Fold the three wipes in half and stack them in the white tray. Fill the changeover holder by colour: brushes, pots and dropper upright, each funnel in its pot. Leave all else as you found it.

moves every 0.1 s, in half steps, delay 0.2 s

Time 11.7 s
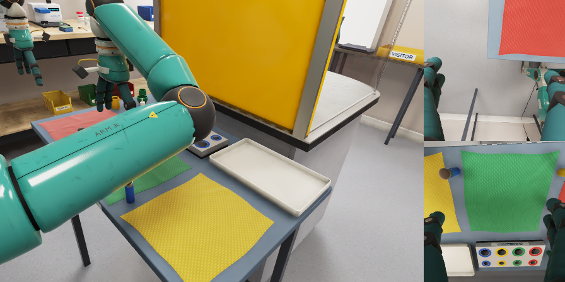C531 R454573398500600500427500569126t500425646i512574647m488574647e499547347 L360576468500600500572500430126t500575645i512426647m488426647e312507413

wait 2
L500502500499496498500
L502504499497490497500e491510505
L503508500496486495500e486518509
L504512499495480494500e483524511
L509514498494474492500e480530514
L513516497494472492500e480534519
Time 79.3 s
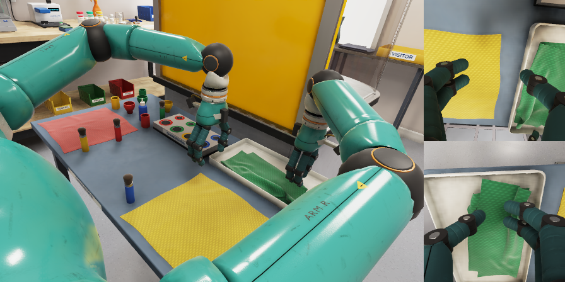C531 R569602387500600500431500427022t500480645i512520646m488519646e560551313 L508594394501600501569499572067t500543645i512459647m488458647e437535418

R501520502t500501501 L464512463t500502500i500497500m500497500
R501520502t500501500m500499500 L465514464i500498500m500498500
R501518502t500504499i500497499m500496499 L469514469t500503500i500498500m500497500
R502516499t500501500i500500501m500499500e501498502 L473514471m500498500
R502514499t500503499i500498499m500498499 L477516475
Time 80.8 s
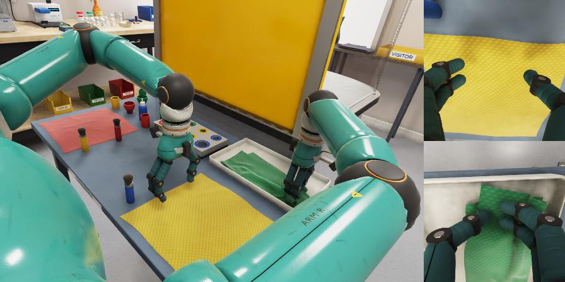C531 R569613387500600500431500427012t500485645i512515646m488514646e560555313 L491605376500600500570500572076t500547645i512454647m488454647e432538420

Rt500497501i500502501
R501502502m500502501
R504504505i500503501
R504504505t500497501
R504504507
R504504507
R504504507
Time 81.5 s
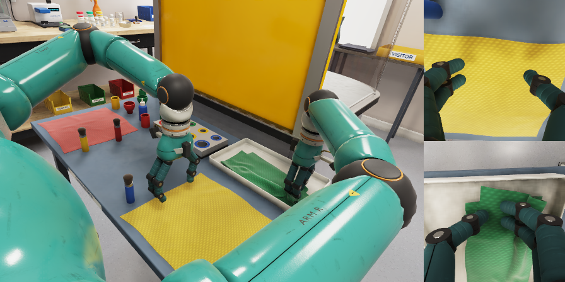C531 R570612388500600500431500428014t500484645i512515647m488516647e559555314 L491606376500600500570500572076t500547645i512454647m488454647e432538420

R505504509i500503501
R506504510t500496501m500502500
R506504510
R506504510
R506504510
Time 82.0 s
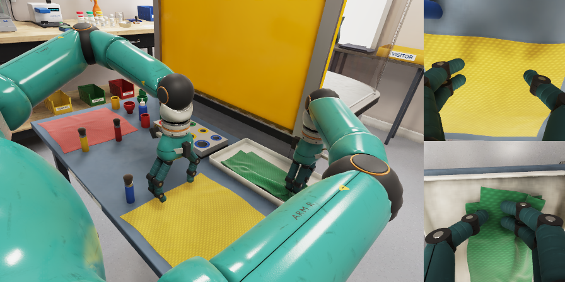C531 R571612390500600500431500428015t500483645i512516647m488516646e557555317 L491606376500600500570500572076t500547645i512454647m488454647e432538420

R506504513
R507504515t500496501
R507504515m500501501
hold
R501504504500500500500
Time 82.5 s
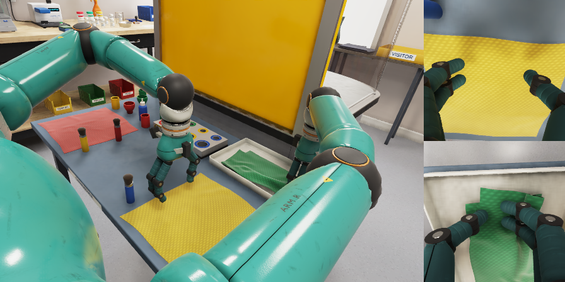C531 R573612393500600500431500427016t500483645i512516647m488517646e553555321 L491606376500600500570500572076t500547645i512454647m488454647e432538420

hold
hold
R500502500m500501500 L515494511t500499500
L529488520t500496500i500503500m500503500
R503500500i500503500 L535486520e513490494
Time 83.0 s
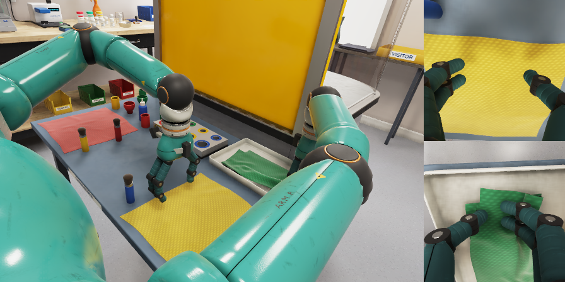C531 R573612394500600500431500427016t500483645i512516647m488516647e551556322 L491605376500600500570500572076t500547645i512454647m488454647e432538420

R502498499t500498501 L535486520
R500498500m500499500 L535488520t500494500i500505500m500505500
R500496500t500501500 L535488520t500495500i500505500m500505500
R500496500t500506498i500496499m500497499 L534490521i500505500m500505500
R502496499t500509497i500493498m500495498 L534492521t500497500
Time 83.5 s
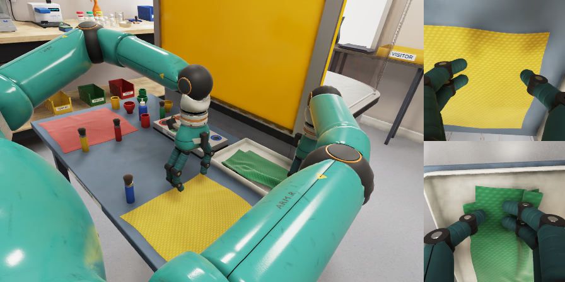C531 R573612394500600500431500428020t500480646i512518647m488517647e552555322 L501602382500600500570500572066t500541645i512459647m488458647e436537419

Rt500501500i500498500m500501500 L535494520t500497500i500503500m500503500
R501498502m500502501 L535496520m500502500
R503496500 L534496521502498499500t500494500i500505500m500505500
L535498523t500495500i500505500m500505500
R503498497504500502500 L538500523t500495500i500505500m500505500
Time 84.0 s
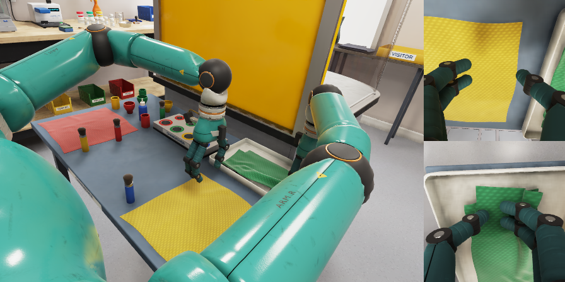C531 R574611394500600500431500427015t500484646i512515646m488516647e551555322 L511599388500600500569500572055t500536645i512464647m488464647e443538416

R503498497508500501500 L539502522500500500500t500495500i500505500m500505500
R506498498510500502500 L542502525i500505500m500505500
R506498498510500502500 L543502527t500495500i500505500m500505500
R506498498510500502500 L542504528t500496500i500505500m500505500
R507498496511500501500 L543504527t500495500i500505500m500505500
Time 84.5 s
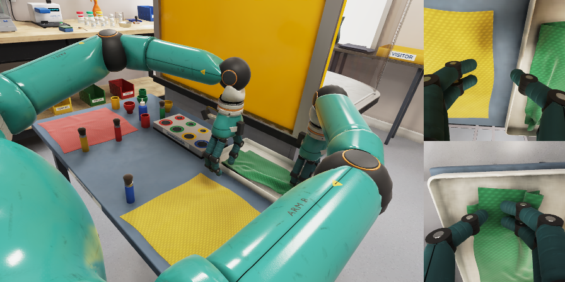C531 R575610394499600506431503428015t500483646i512516646m488516647e555555319 L521599394500600500569500572042t500529645i512471647m488470647e449539414

R507498496511500501500 L543506527t500495500i500505500m500505500
R507498496510500502500 L540506526t500495500i500505500m500505500
R507498496508500501500 L535506523t500495500i500505500m500505500
R506498498508500501500 L532506520t500496500i500505500m500505500
R503498497510500502500 L528508515t500496500i500505500m500505500
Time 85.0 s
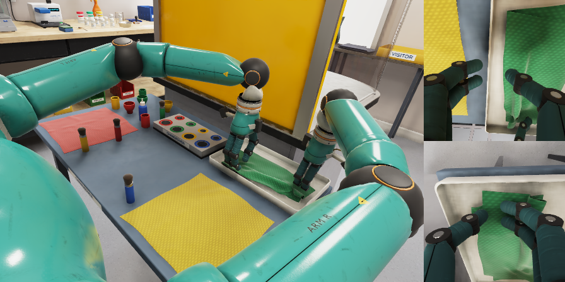C531 R577610393498599515431510428015t500483646i512516646m488516647e561556311 L533600401500600500569500572027t500522645i512478647m488478647e458542409

R503500497510500502500 L523508512t500496500i500505500m500505500
L516512510t500498500i500502500m500502500
R500502500 L514516507t500495499i500504499m500504499
R498504501 L512522505t500499500i500501500m500501500
R500506500 L511526507t500497499i500504499m500503499
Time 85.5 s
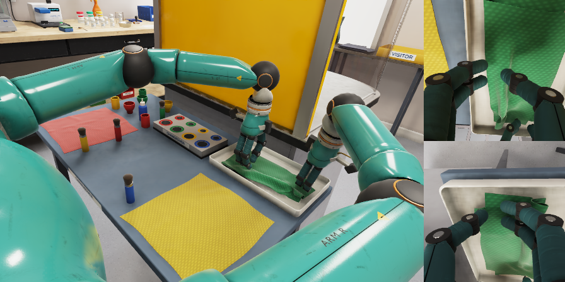C531 R577610393497598522431514429015t500483646i512516646m488516647e564557306 L539603405500600500569500572015t500516645i512484647m488484647e465546403

R500506500 L508526504t500501500i500501500m500501500
R500506500 L504524502t500497499i500503499m500503499
R500504500 L501518502t500501500i500500501m500499500
R500504500 L501514502t500497499i500502499m500502499
R500504500 L502512499t500495498i500504498m500504499
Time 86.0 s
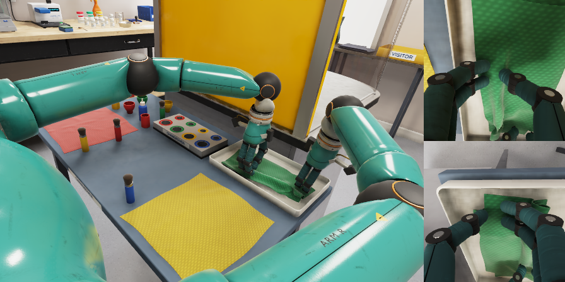C531 R577611393497598522431514429015t500483646i512516646m488516647e564557306 L541610406500600500569500572009t500514644i512487646m488487646e467550402

R500506500 L502510499
R500506500 L500508500t500496499i500503499
R500506500 L500506500i500502500
L500506500m500501500
hold
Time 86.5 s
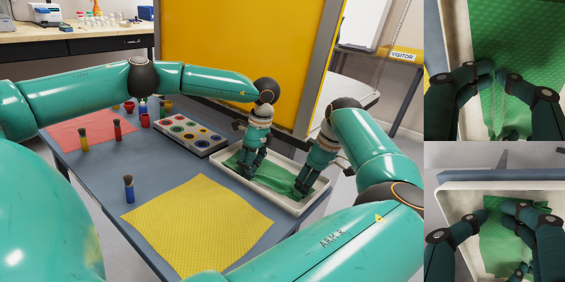C531 R577612392497598522431514429015t500483646i512515646m488516647e564558306 L541612406500600500569500572001t500508643i512491644m488490645e467551402

Lt500500501
Ri500502501 Lt500501501i500499501m500499501
Lt500503501i500498501m500498501
R504504505502500499500i500502502 Lt500503501
R505504506503500497500i500503502 Li500498501m500498501
R506504508503500497500 Lt500503502
R508504509503500497500
R508504509503500497500 Li500497502
R506506508503502497500 Lm500497501
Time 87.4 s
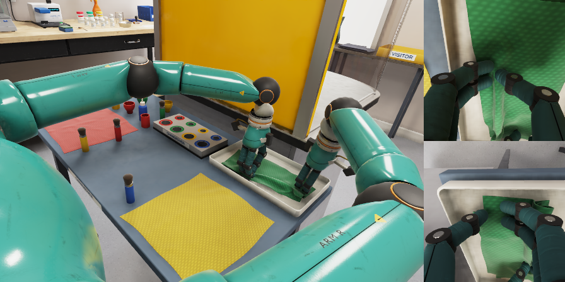C531 R578612393498597523431516429015t500483646i512515646m488516647e564558307 L541612406500600500569500572001t500509643i512491645m488490645e467551402

R506506508503502497500 Lm500498501
R508506506503500497500i500503502 Li500498501
R509506508503500497500
R509506508503500497500
R508506509505500496500i500504501
